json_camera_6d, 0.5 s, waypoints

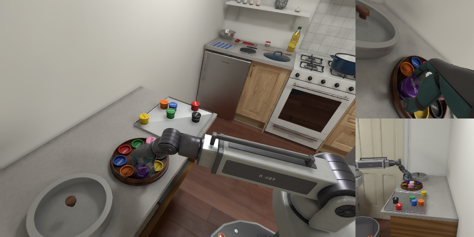R -143 200 794, -9 80 60, -84 -38 39, 62, tips 15 8 122, 24 84 123, 6 85 123, -8 28 68, -17 31 59. Camera 1565, 9 -80 -60
{"arm": {"position": [-0.143, 0.200, 0.794], "rotation": [-0.540, 0.466, -0.701, -0.837, -0.382, 0.392], "gripper": 0.062, "thumb": [0.015, 0.008, 0.122], "index": [0.024, 0.084, 0.123], "middle": [0.006, 0.085, 0.123], "ring": [-0.008, 0.028, 0.068], "little": [-0.017, 0.031, 0.059]}}

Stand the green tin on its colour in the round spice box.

{"arm": {"position": [-0.135, 0.166, 0.800], "rotation": [-0.540, 0.466, -0.701, -0.837, -0.382, 0.391], "gripper": 0.064, "thumb": [0.015, 0.008, 0.122], "index": [0.024, 0.087, 0.123], "middle": [0.006, 0.086, 0.123], "ring": [-0.009, 0.031, 0.078], "little": [-0.017, 0.032, 0.067]}}
